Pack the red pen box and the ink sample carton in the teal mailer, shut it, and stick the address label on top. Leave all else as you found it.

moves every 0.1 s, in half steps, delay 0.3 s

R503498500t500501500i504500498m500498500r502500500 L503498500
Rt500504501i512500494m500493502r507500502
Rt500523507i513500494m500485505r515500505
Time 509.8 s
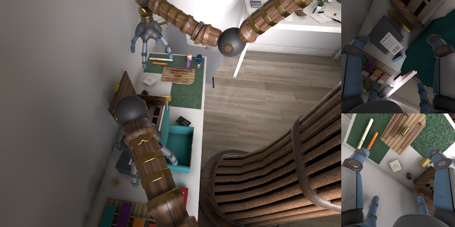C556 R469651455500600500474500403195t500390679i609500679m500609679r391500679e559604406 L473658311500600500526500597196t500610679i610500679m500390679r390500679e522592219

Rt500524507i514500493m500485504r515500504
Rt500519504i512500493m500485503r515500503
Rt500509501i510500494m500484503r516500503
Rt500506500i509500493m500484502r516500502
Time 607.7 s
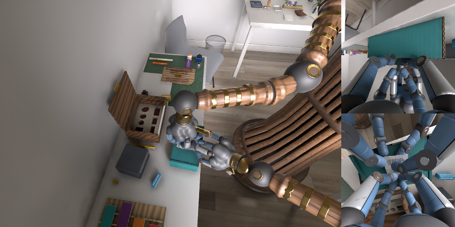C556 R507685340498600500405499468009t500485678i515499678m501514678r487499678e610608362 L526682334434544561475564427027t500524681i525499680m500478679r479500679e644604233

Ri504501503m501507504 L500486439i497499499
R503516504i505501503m501508504r493501504 L484480422i498499499
R503502505t500495503 L475476409
R505494505500506500500r492501504 L473472408
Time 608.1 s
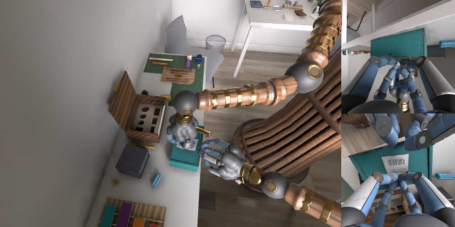C556 R507685339498600501405498468009t500486678i514500678m500515678r486500678e610609362 L532680323433544560476564427023t500521678i524501680m500478679r479500679e652600229

R507488503498514500500i505501502m500507503 L476470411
R511484502498520500500t500500499i501500500m499504502e503486493 L483476428
R513484501500526500500t500503498i498499498m499498499r501500499 L490482453
R513490501500524500500i497499498m499495497r505499497 L496490478
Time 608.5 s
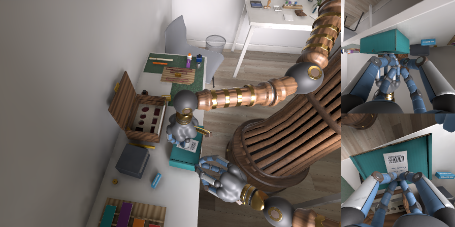C556 R507685340498600501404498471019t500481681i518501681m501520681r481501681e611609361 L526676303434544560476564427024t500521679i522500679m500478679r479500679e652586226

R509494502500516500500m499494497r505499497 L499496494
R504496501500508500500r504499498 L500500502
Ri499500500
R503498504m500499500
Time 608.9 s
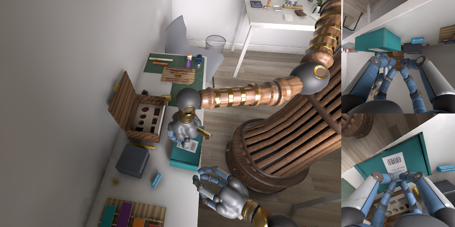C556 R510682339498600500401498488016t500483679i517500679m500519680r482501680e614607359 L524672293434544561476564427024t500521679i522500679m500478679r479500679e651579225

hold
hold
R509504496
R516510490
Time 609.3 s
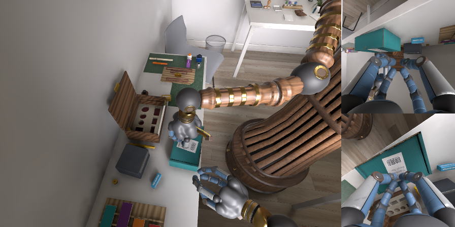C556 R510682339498600500401498490013t500484679i516500679m500516679r484500679e614607359 L524673293434544560476564427024t500521679i522500679m500478679r479500679e651579225

R518514490
R515518495
R510520498
R504520501
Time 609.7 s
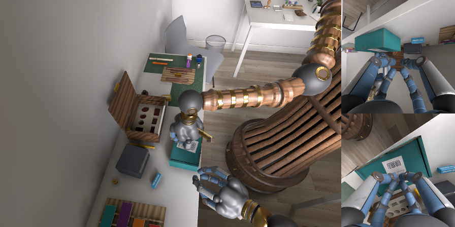C556 R511683338498600500401498490012t500484679i516500679m500516679r484500679e615607358 L524673293434544560476564427024t500521679i522500679m500478679r479500679e651579225

R504520501
hold
R502508502m501501501
R504492501i501499501m501502501r499500501
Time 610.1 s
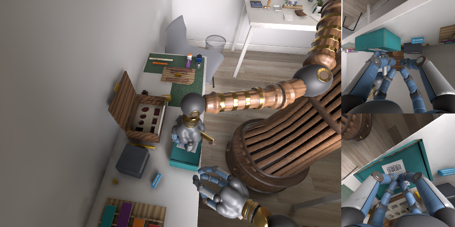C556 R513685337498600500401498490011t500484679i515500679m499515678r485500678e617609358 L524672293434544560476564427024t500521679i522500679m500478679r479500679e651579225

R518484496e510490490
R535482491
R537494492
R526512497
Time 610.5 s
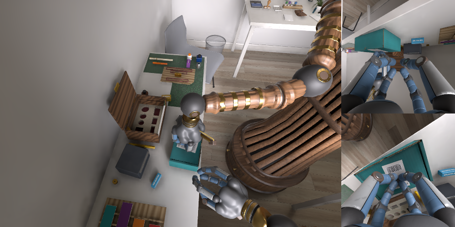C556 R513685337498600500401498490012t500484679i516500679m500516679r484500679e617609358 L523673293434544560476564427024t500521679i522500679m500478679r479500679e651580225

R512524500
R502526502m500499500
R502520502
R503520504
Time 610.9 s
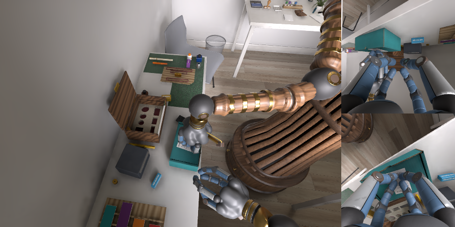C556 R520685334498600500401498490013t500484679i516500679m500516679r484500679e624610355 L524672293434544560476564427024t500521679i522500679m500478679r479500679e651579225

Ri501501500m500501500
hold
Rt500498500i503501500m500504501r497500501
R501506504t500491500i509501500m500510501r490500501
R501486504t500483501i517501501m500518501r483500501
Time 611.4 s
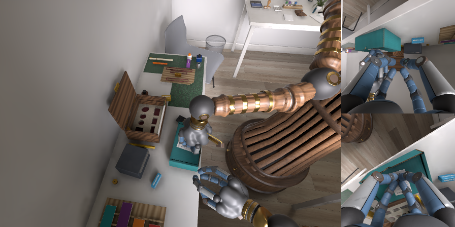C556 R520686334498600500401498490010t500485678i515500678m500515678r485500678e624610356 L524673293434544560476564427024t500521679i522500679m500478679r479500679e651580225

R501458506t500479500i524500500m500526501r475499501
R506434509t500482500i519499500m500521500r479499500e500468488
R513430526500498500500t500486500i515499500m500515500r484500500e507470486
R520440549500496500500i508500501m500507501r492500501
R525454570500494500500i504500501
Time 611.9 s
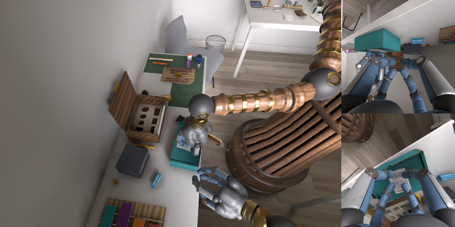C556 R520682335498600500401498490042t500469679i530501678m500531678r470500678e624609355 L523673293434544560476564427024t500521679i522500679m500478679r479500679e651580225

R530466588502490500500r499500500
R533472593502490498500e520514498
R533474589502492498500e514510499
R527478570502492498500e506508501
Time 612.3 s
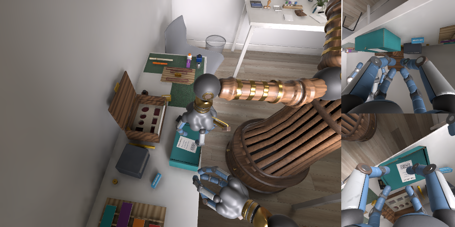C556 R524669344498600500401498487070t500455679i544500679m500545679r455500679e629607352 L524673293434544560476564427024t500521679i522500679m500478679r479500679e651579225

R518486547
R510494527502498500500
hold
hold
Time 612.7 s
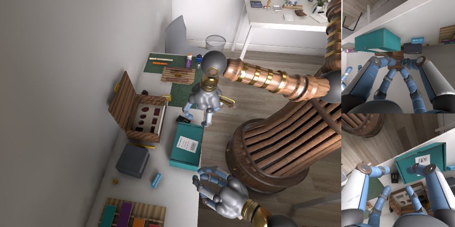C556 R529664361498600499402498481071t500455679i545500679m500545679r455500679e634609351 L524673293434544560476564427024t500521679i522500679m500478679r479500679e651580225

hold
hold
hold
hold
